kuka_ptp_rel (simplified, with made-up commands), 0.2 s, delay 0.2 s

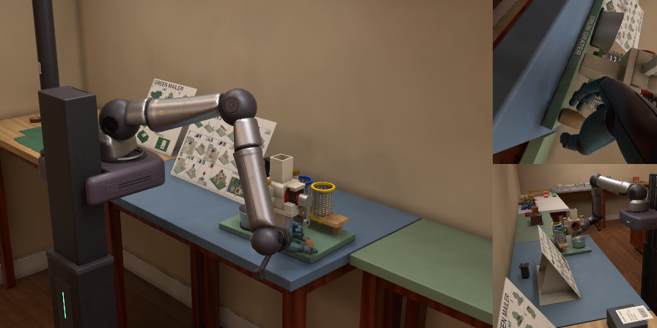R joints 62 80 -22 79 94 90 128, 375 -425 926, 85 -31 -42, 34 94 0, 45, tips 14 17 125, 24 76 126, 6 77 125, -10 41 66, -21 39 60. Torso joints 855. Base. Camera -937 -1548 1759, 65 68 -32, 72 -69 0

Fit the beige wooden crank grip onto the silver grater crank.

GRIP(29.5)
SET_thumb({thumb_x -0.4, thumb_y 3.3, thumb_z 0.0})
SET_index({index_x 0.0, index_y -4.7, index_z 0.0})
SET_middle({middle_x 0.0, middle_y -3.7, middle_z 0.0})
